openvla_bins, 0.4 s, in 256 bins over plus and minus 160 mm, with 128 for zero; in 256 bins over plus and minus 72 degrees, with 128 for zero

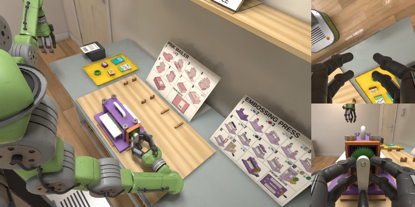R -87 163 924, -62 -62 49, 78 -43 45, 24, tips 18 -19 146, 18 20 146, -18 18 146, -18 -19 146. L -570 -296 1067, -9 67 74, -15 -74 65, 34, tips 19 25 147, 18 -25 147, -18 -25 147, -18 25 146. Base. Camera 895, 9 -66 -74

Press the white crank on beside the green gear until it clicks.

127 128 128 128 128 128 73 128 126 129 128 130 129 128 131 128 128 125 129 128 128 128 128 128 128 69 128 128 128 128 128 128 128 128 128 128 128 128 128 128 128
